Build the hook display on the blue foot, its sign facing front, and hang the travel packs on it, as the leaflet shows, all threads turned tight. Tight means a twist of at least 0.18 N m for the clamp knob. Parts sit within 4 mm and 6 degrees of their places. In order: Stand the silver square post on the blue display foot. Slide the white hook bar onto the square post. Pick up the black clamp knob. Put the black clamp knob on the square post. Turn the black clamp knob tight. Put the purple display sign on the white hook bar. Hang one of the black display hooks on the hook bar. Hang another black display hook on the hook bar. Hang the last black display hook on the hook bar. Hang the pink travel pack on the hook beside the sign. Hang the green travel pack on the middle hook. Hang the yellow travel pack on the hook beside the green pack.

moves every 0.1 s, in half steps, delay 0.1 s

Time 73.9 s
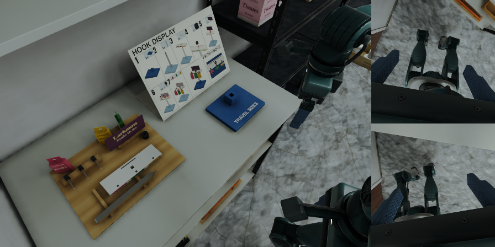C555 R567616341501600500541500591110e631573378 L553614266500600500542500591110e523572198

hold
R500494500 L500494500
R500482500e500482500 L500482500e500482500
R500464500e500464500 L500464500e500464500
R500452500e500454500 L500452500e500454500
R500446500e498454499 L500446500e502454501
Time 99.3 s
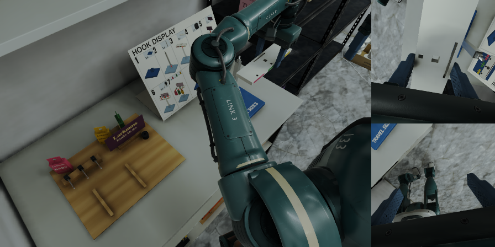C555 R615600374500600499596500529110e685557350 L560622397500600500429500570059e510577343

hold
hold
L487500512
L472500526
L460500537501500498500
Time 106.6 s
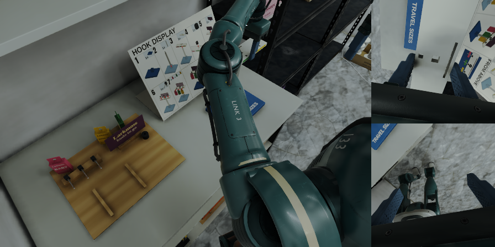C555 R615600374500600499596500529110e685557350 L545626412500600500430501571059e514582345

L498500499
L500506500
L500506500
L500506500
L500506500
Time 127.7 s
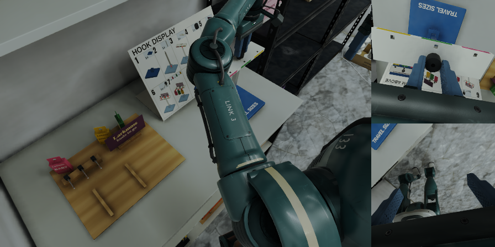C555 R615600374500600499596500529110e685557350 L542624409501600500428500430026e508579343

L499506502
L500508500
L500506500
L500500500
hold
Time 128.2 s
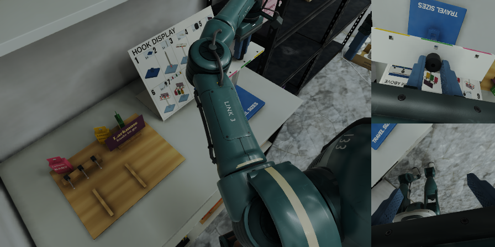C555 R615599374500600499596500529110e685557350 L542625409501600500429501430026e508580343

hold
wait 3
L500500500500502500500
L500502500500508500500
L500502500500514500500
L500504500500522500500
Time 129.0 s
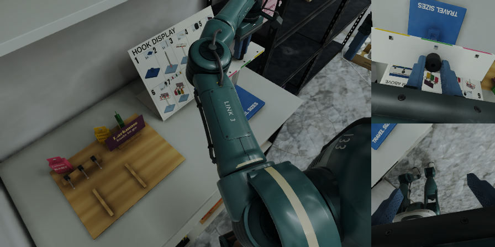C555 R615600374500600499596500529110e685557350 L542625409501600500427500432026e508580343

L500504500500536500500
L500502500500558500500
L499502502500578500500
L499504502500592500500
L500504500500598500500
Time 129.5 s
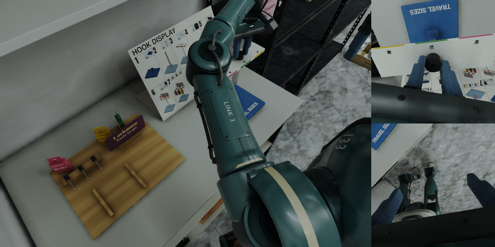C555 R615600374500600499596500529110e685557350 L542625409501600500406501467026e508580343

L500502500500600500500
L500502500500600500500
L502504501500600500500
L502504501500600500500
L500504500500600500500
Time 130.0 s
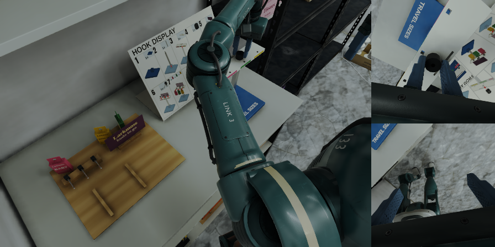C555 R615600374500600499596500529110e685557350 L542625409500600500415500552026e508581343

L499502502500600500500
L499502502498600499500
L502504501498602499500
L502502501500602500500
L500502500500602500500
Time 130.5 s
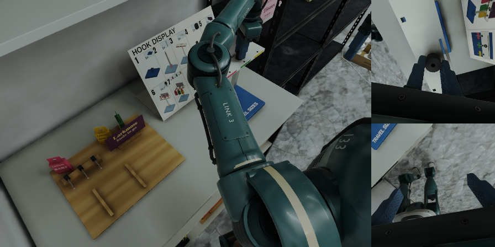C555 R615600374500600499596500529110e685557350 L542625409500600500488500599026e508582343

L500502500500600500500
L500502500500600500500
L500502500500600500500
L500502500498602499500
L499502502498600499500
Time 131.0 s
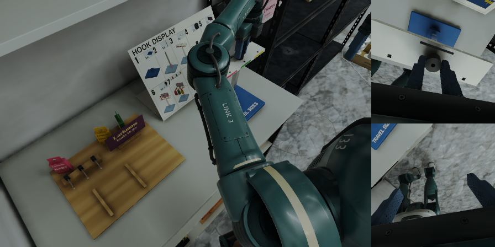C555 R615600374500600499596500529110e685557350 L542625409500600500570500571026e508583343

L500502500500600500500
L500502500500600500500
L500502500498588499500
L502502501498572499500
L502502501500546500500
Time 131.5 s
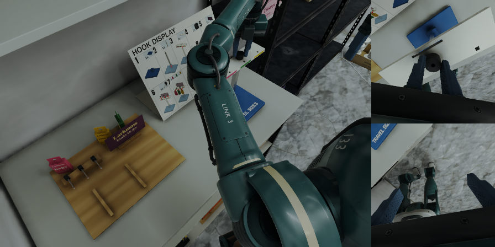C555 R615600374500600499596500529110e685557350 L542625409500600500600500492026e508583344

L500502500501520498500
L500502500
hold
L502502501500500500511
L502502501500486500500
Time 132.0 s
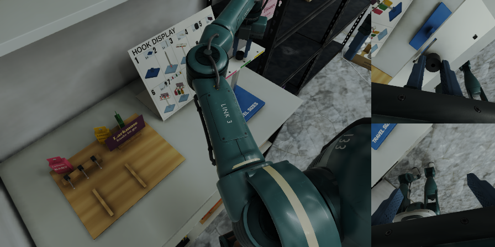C555 R615600374500600499596500529110e685557350 L542625409500600500596500472026e508583343

L500502500500462500500
L498500499500434500500
L498500499500408500500
L500498500500392500500
L500500500500386500500
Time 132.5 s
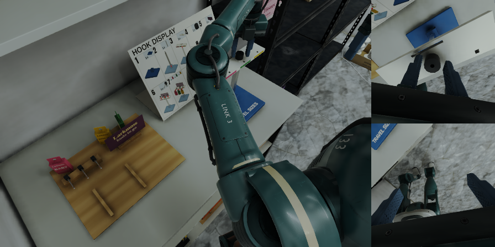C555 R615600374500600499596500529110e685557350 L542625409500600500599500514037e508583343

L500500500500386500500
L500500500500386500500
L500498500500386500500
L502500501502386501500
L502500501502388501500
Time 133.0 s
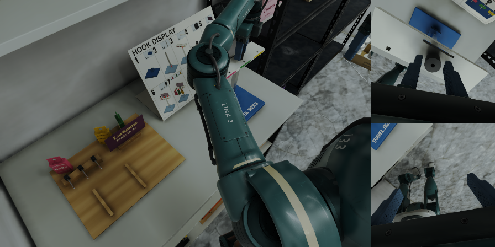C555 R615600374500600499596500529110e685557350 L542625409501600500540500592037e508583343

L500500500500388500500
L500500500500386500500
L499500502500386500500
L500500500502388501500
L500500500502388501500
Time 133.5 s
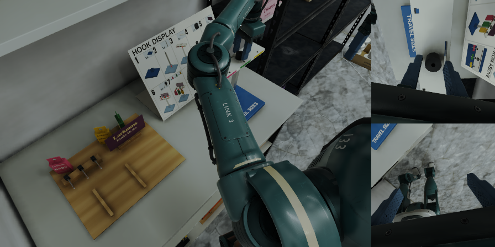C555 R615600374500600499596500529110e685557350 L542625409501600500443501582037e508582343

L500500500500386500500
L500500500500386500500
L500500500500384500500
L500500500502386501500
L500500500502386501500
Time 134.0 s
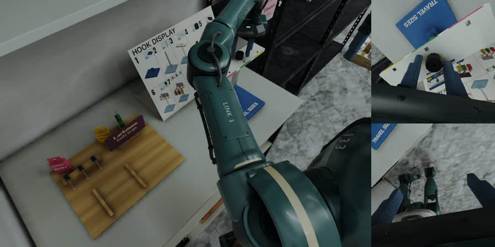C555 R615600374500600499596500529110e685557350 L542625409501600500400501495037e508582343

L500500500500386500500
L500500500500388500500
L500500500500388500500
L501500498500386500500
L498500499500386500500
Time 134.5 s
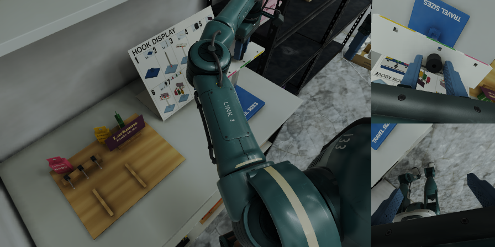C555 R615600374500600499596500529110e685557350 L542625410500600500451500413037e508581343

L498500499500386500500
L500500500500388500500
L502500501500400500500
L502500501500420500500
L500504500500452500500
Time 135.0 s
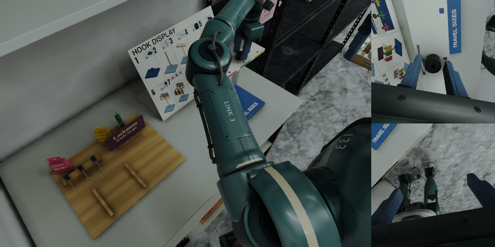C555 R615600374500600499596500529110e685557350 L542625409501600500546500411037e508580343

L498512499
L498514499500496500500
hold
hold
L500500500500502500463
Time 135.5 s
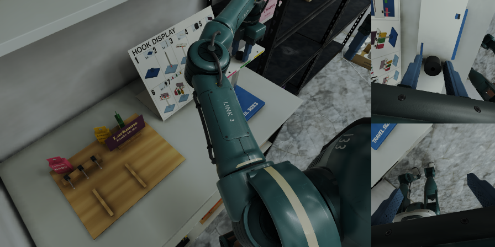C555 R615600374500600499596500529110e685557350 L542627409501600500564500423037e507581343

L500500500500506500500
L500500500500510500500
L500500500500518500500
L500500500500528500500
L500500500500550500500
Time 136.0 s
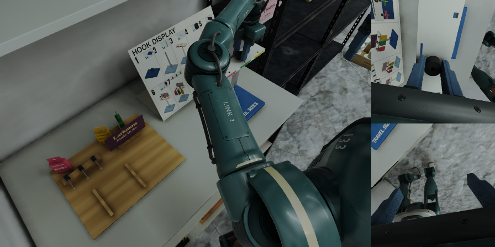C555 R615600374500600499596500529110e685557350 L542627409501600500558500419026e507581343

L500500500500570500500
L500500500500590500500
L500500500500602500500
L500500500500608500500
L500500500500608500500
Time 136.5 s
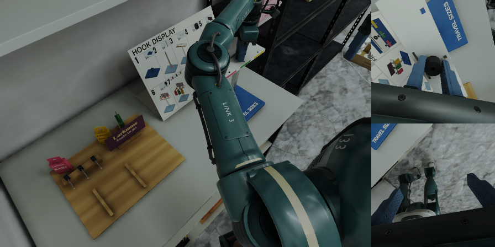C555 R615600374500600499596500529110e685557350 L542627409501600500496500400026e507581343

L500500500500608500500
L499500502500610500500
L499500502500610500500
L502500501500608500500
L502500501500610500500
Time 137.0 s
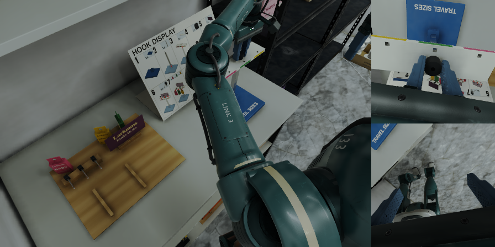C555 R615600374500600499596500529110e685557350 L542627409501600500415500447026e507582343

L500500500500610500500
L500500500500608500500
L500500500500608500500
L500500500500610500500
L500500500498608499500
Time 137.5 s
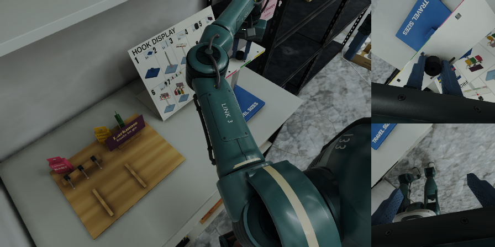C555 R615600374500600499596500529110e685557350 L542627409500600500409500540026e508583343

L500500500498608499500
L502500501500608500500
L501500498500610500500
L501500498498608499500
L500500500498608499500
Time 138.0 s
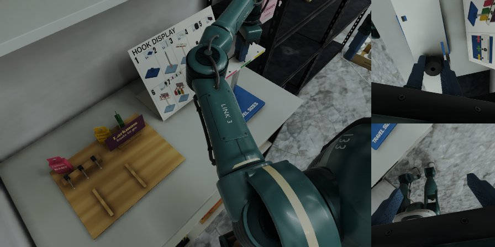C555 R615600374500600499596500529110e685557350 L542627409500600500482500598026e507584343

L500500500498608499500
L500500500500610500500
L500500500500610500500
L500500500498610499500
L500500500498608499500
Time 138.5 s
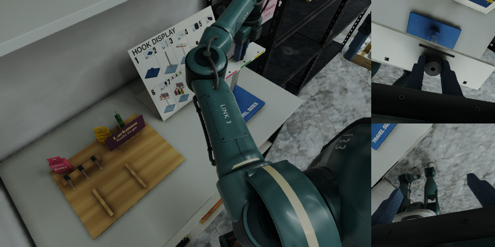C555 R615600374500600499596500529110e685557350 L542627409500600500572500570026e507584344

L500500500500608500500
L501498498500604500500
L500498500500588500500
L500498500500566500500
L500498500500536500500
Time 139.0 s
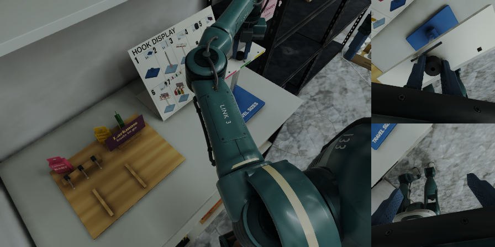C555 R615600374500600499596500529110e685557350 L542627409501600500599500486026e507585344

hold
hold
hold
hold
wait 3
L500496500500478500510
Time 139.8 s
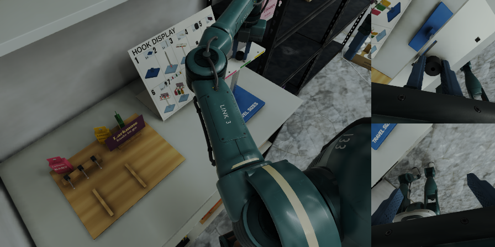C555 R615600374500600499596500529110e685557350 L542627409501600500596499471026e507585344

L500496500500452500500
L501498498500422500500
L501502498500400500500
L500502500500388500500
L499500502500388500500
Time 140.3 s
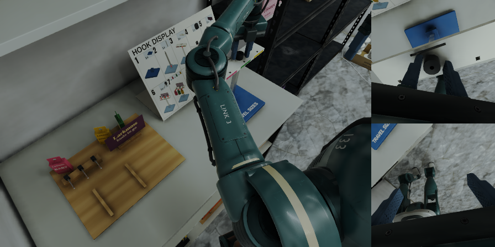C555 R615600374500600499596500529110e685557350 L542627409501600500595499531036e507584344

L500500500500388500500
L500500500500388500500
L500500500500386500500
L500500500500386500500
L500500500500388500500
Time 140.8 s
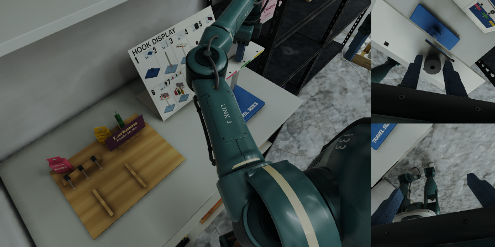C555 R615600374500600499596500529110e685557350 L542627409501600500524500597036e507584344

L500500500500388500500
L500500500500386500500
L500500500500386500500
L500500500499386502500
L500500500499386502500
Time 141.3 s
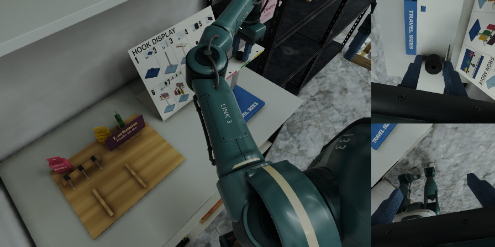C555 R615600374500600499596500529110e685557350 L542627409501600500431501573036e507584343

L500500500502386501500e500490500
L500500500502388501500
L498500499500388500500
L500500500500386500500
L500500500500388500500
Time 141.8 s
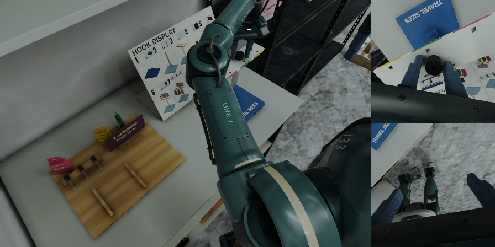C555 R615600374500600499596500529110e685557350 L542627409501600500402501480036e508582343

L500498500500388500500
L500500500500386500500
L500500500500388500500
L500500500500388500500
L500500500499386502500
